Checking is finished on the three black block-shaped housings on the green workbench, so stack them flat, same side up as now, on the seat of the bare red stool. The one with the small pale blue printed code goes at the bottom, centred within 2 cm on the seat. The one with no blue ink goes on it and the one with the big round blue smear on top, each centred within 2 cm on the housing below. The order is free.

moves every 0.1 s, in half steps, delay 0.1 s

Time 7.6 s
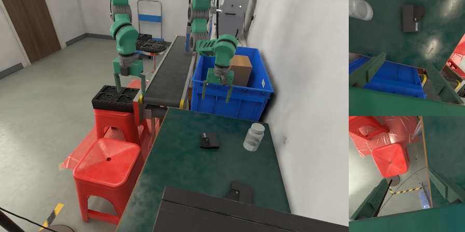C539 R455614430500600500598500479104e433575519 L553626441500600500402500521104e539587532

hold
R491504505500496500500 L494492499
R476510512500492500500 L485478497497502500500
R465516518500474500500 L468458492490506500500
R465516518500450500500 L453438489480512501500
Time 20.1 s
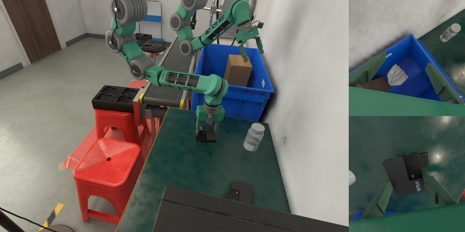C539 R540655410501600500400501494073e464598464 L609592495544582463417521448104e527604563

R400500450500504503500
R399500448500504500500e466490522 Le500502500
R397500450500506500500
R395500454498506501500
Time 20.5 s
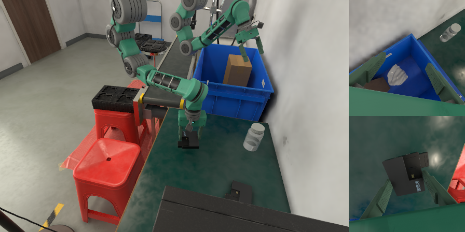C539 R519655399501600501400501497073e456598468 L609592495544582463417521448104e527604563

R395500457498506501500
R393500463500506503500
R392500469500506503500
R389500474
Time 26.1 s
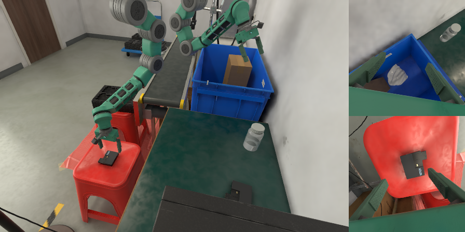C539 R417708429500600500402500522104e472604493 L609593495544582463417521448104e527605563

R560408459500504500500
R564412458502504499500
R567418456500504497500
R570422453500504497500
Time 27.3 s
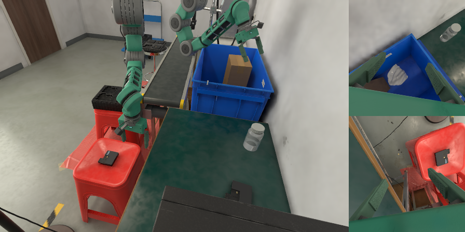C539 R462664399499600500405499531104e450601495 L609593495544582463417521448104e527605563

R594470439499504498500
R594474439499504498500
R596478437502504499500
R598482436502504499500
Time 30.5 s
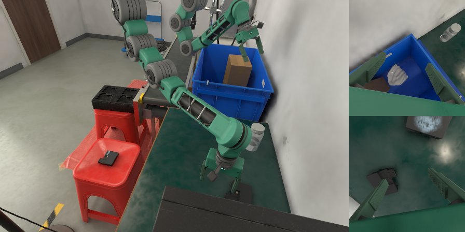C539 R545656346500600500409500540104e489585422 L609592495544582463417521448104e527605563

B516502516
B528503528
B532504531
B524503523
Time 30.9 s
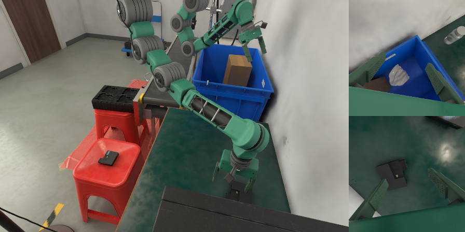C539 R561656345500600500406500535104e498587419 L617592498546582466420521443104e530605561

hold
hold
hold
hold
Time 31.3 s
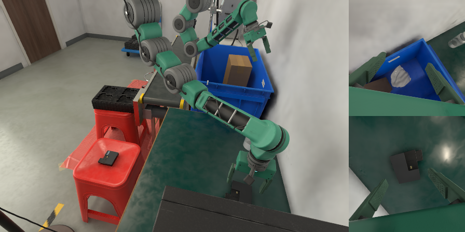C539 R569656345500600500405499533104e508586415 L620593499547582467422521441104e534605559

hold
hold
hold
R500514500
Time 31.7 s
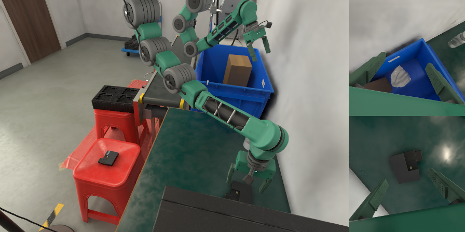C539 R569656344500600500405500533104e507586416 L620593499547582467422521441104e534605559

R502530499
R500550497
R500554497
R500548500
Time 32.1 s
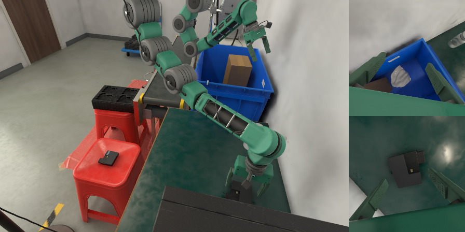C539 R569663344500600500405500533104e508586415 L621593499547582467422521441104e534605559

R500534500
R500518500
hold
hold
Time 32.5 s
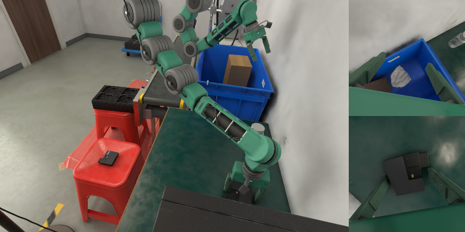C539 R569669344500600500405500533104e508586414 L621593499547582467422521441104e534605559

hold
R500500500500502500500
R500500500500502500460
R500500500500500500460
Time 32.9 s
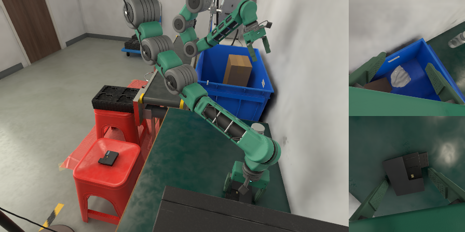C539 R569669344500600500406500533104e508586414 L621593499547582467422521441104e534605559

R500500500500500500460
hold
R500500500500500500460
R500500500500500500460
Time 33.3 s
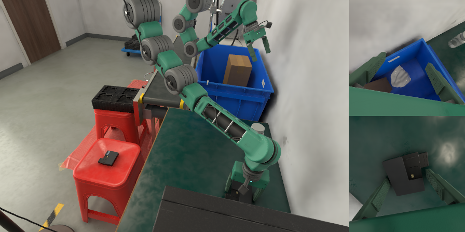C539 R569669344500600500406500534089e508586414 L621593499547582467422521441104e534605559

R500500500500500500460
R500500500500500500460
R500500500500500500490
R500500500500500500490
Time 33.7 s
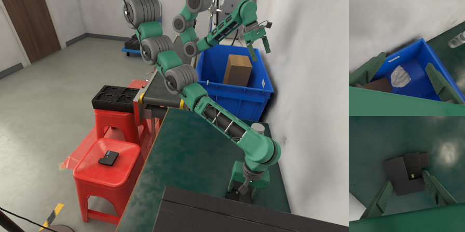C539 R569669344500600500406500533073e508586414 L621593499547582467422521441104e534605559

R500498500500500500490
R500486500
R500472500
R502452499
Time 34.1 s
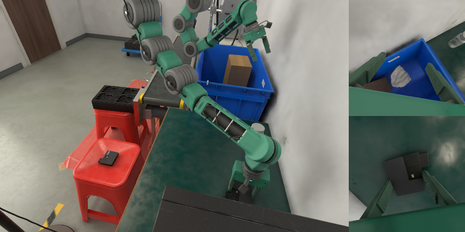C539 R569667344500600500406500533073e508587414 L621593499547582467422521441104e534605559

R502438499
R500442500
R500458500
R500480500
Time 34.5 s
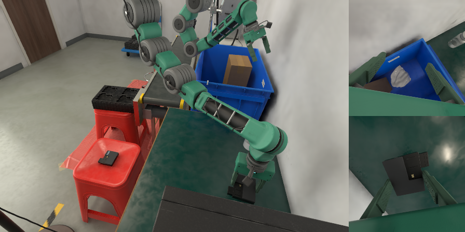C539 R569656344500600500406500533073e507587416 L621593499547582467422521441104e534605559

hold
hold
hold
B495500496
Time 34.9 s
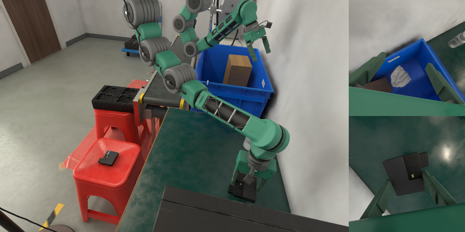C539 R569655344500600500406500533073e507586415 L621593499547582467422521441104e534605559

B484499484
B472498472
R488504504 B468497469
B475498477
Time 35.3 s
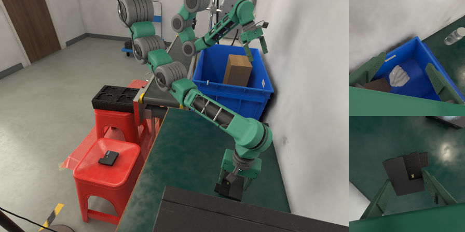C539 R553655344500600500408500539073e498586418 L613592496545582464419521445104e531605561

hold
hold
hold
hold
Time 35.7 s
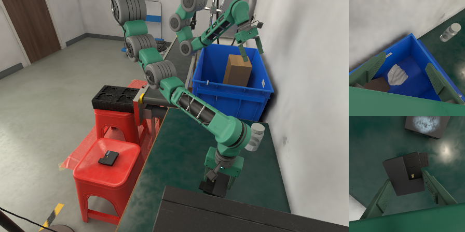C539 R545654346500600500409500541073e488586422 L609592495544582463417521448104e527605563

hold
hold
hold
hold
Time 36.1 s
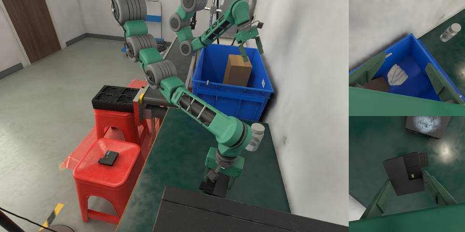C539 R545655346500600500409500541073e489586422 L609592495544582463417521448104e527605563

hold
hold
R485500510
R466500522
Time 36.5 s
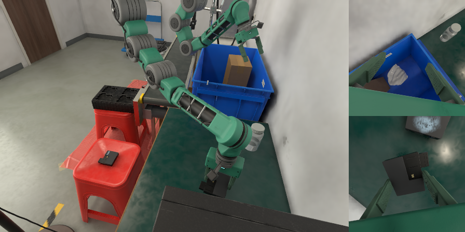C539 R544655346500600500409500541073e489586422 L609593495544582463417521448104e527605563

R438502540
R421500552500498500500
R410500560
R407500563501496502500
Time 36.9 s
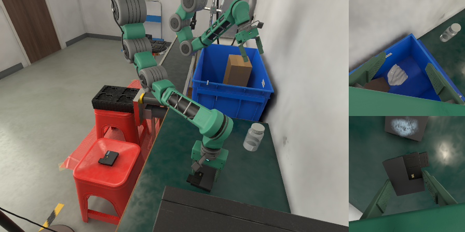C539 R531655354501600499409501541073e480596431 L609593495544582463417521448104e527605563

R406502561
R404502563501496502500
R404502563501496502500
R404500563501496502500
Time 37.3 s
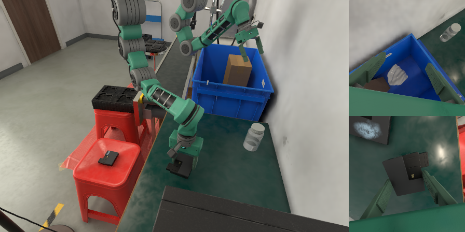C539 R512655367501600499408501538073e467605447 L609593495544582463417521448104e527605563

R404502563501496502500
R404506563501494502500
R404510563
R404512563503496500500
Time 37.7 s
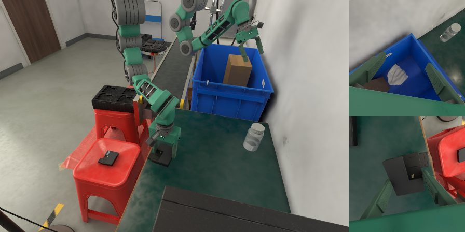C539 R492655380500600499406501535073e456608464 L609593495544582463417521448104e527605563

R406518561503496500500
R406522561501494502500
R406526561
R408530562500496500500
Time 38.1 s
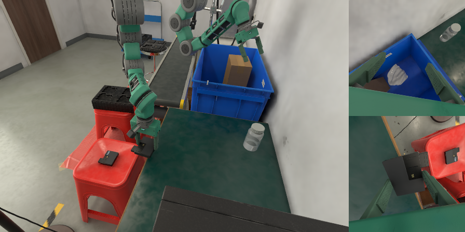C539 R473659392500600500405500532073e450608481 L609593495544582463417521448104e527605563

R409536559500496500500
R410540558500494503500
R413546558
R416550555501496502500
